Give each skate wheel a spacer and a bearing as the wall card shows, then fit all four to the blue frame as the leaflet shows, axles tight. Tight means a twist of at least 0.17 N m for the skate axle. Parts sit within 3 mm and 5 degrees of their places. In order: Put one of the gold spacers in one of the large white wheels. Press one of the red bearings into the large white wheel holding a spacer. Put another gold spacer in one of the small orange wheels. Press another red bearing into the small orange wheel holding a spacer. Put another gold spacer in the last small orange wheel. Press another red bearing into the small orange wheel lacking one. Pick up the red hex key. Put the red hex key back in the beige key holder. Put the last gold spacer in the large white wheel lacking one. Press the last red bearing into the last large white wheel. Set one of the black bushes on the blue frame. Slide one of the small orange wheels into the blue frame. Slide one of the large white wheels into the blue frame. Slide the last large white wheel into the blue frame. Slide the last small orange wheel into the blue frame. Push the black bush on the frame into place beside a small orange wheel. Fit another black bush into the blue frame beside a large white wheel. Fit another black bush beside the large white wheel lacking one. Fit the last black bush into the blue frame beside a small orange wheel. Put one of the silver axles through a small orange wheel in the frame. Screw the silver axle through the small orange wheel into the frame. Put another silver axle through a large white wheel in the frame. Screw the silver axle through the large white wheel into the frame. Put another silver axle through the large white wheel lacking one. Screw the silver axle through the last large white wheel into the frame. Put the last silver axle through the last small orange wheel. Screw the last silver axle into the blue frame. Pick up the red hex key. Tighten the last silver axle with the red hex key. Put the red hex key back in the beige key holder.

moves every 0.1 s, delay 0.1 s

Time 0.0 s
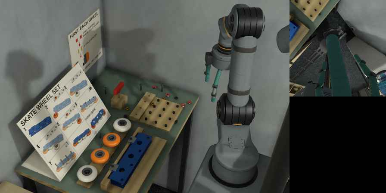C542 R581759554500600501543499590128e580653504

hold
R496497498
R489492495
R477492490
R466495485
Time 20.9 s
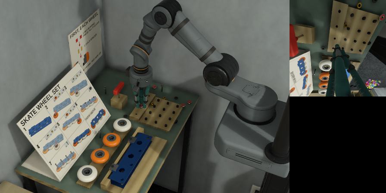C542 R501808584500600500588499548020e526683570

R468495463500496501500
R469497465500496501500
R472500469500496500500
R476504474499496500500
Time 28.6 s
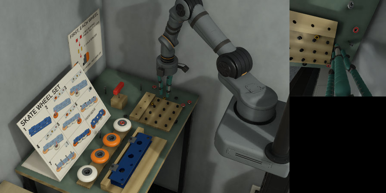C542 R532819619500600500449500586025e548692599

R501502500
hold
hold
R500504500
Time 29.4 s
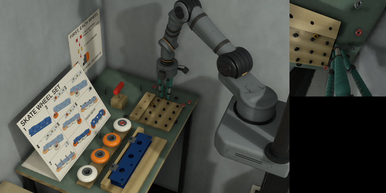C542 R532823619500600499443500582025e548695601

R500502500
R499501499
R499500498
R499500498500500500475
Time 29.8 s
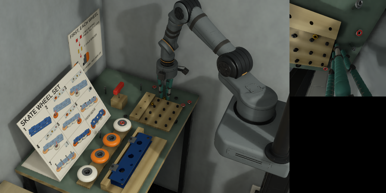C542 R532824619500600500443500582025e548696601

hold
R500500500
hold
hold
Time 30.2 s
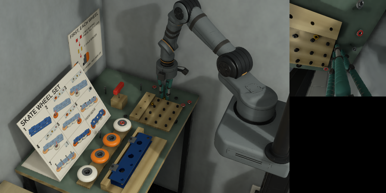C542 R532824619500600500443500582018e547696601

hold
R500494500
R500484500500501500500
R494478492500504500500
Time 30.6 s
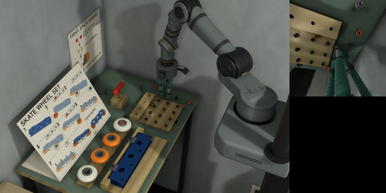C542 R532822619499600500443500582017e548695600

R484477477500508499500
R474482466500510499500
R469488460500511499500
R469493458500511500500
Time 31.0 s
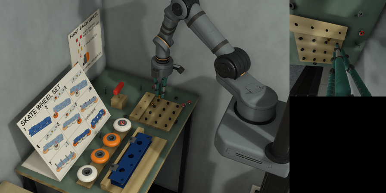C542 R524813608500600500454500589017e544687592

R469495458500511500500
R469495458499511500500
R469495458499511500500
R469495459500511500500
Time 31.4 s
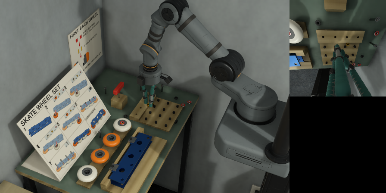C542 R510810590500600500469500595017e532683578

R469495458500511500500
R468494458500511500500
R468494458500511500500
R469495459499511501500
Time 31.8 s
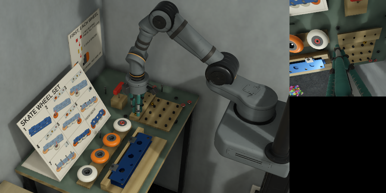C542 R496808572500600500486500599017e523682563

R469495459499511501500e487503471
R468495459500510500500
R469495459500510500500
R470497460500511501500
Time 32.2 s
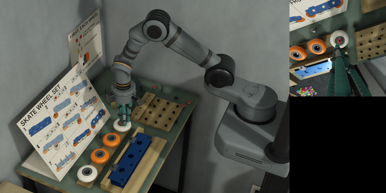C542 R483806554500600500502500600017e516683549

R472501464500511501500
R480506474500509501500
R490512487499506501500
R497512497
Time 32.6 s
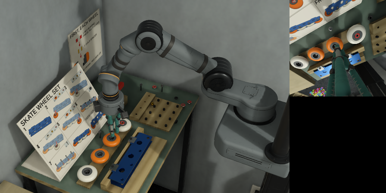C542 R473807540500600500516500599017e510686537

R500507501
R501501501500500500500
hold
R500500500
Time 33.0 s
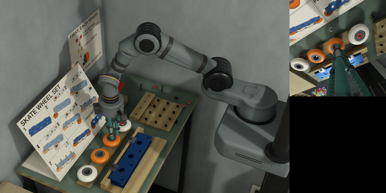C542 R472809540500600500518501598017e508689537

hold
R501502501
R501503500
R501503500
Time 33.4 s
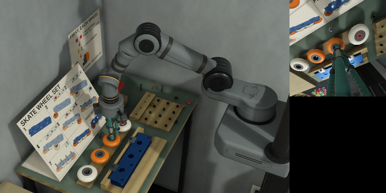C542 R473810540500600500518500598017e508689537

R500503500
R500503500
R500503500
R500503500
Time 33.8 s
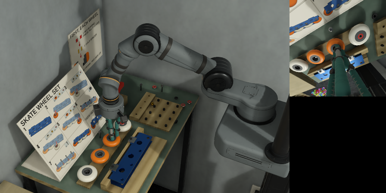C542 R473811540500600500518500598017e508690537

R500502500
hold
hold
R500500500500500500510
R500500500500500500508
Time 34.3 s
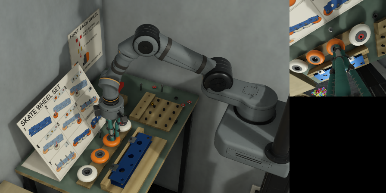C542 R473812540500600500518500598017e507690537

hold
hold
R500499500500500500507
R502491502500501500500
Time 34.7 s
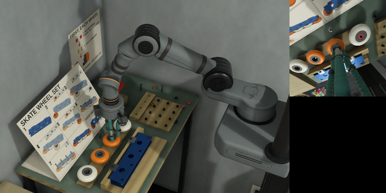C542 R473812540500600500518500598026e507690537

R507484506500502500500
R520487515500504500500
R532495525500505500500
R538501530500506500500
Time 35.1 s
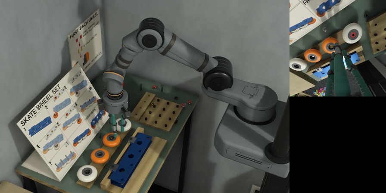C542 R479807544499600500522500598033e511685539

R540504531500506499500
R540505531500506499500
R540504531500506499500
R541504531500506499500
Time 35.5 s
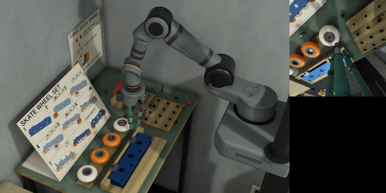C542 R496809558499600500531500595033e518681551

R541505531500506500500
R540505532500506500500
R540504532500506499500
R540504531500506499500
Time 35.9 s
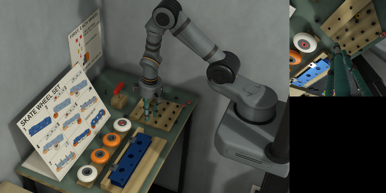C542 R513811572499600500539500592033e526680564

R541505531500506500500
R540505531500506500500
R540504531499506500500
R539504531500506500500
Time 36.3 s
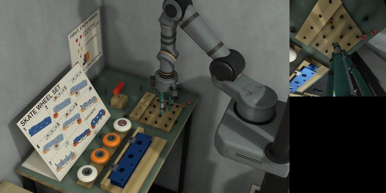C542 R531813586499600500547500588033e536681579

R539504531500506499500
R536504529500506499500
R530506525500506500500
R521508517500506500500
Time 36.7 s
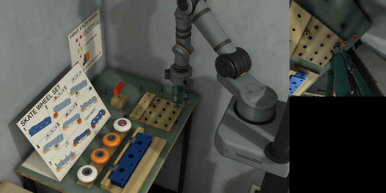C542 R548815599500600500555500583033e549682593

R512508510500506500500
R505505505501504500500
hold
hold
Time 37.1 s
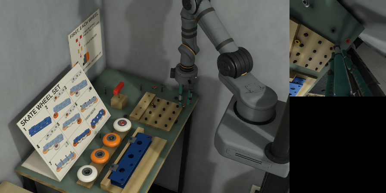C542 R553818602499600500561501579033e555685600

hold
hold
hold
R500504500
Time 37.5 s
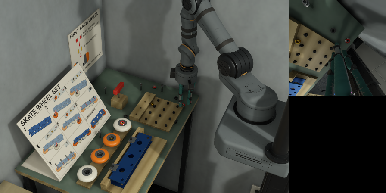C542 R552818602499600500561500580033e555685599

R500508500
R500508501
R500506500
R500504500
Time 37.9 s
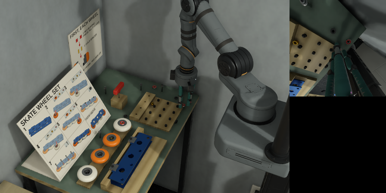C542 R552821603499600500561500580033e554688601

R500503500
hold
hold
R500499500500500500467
hold
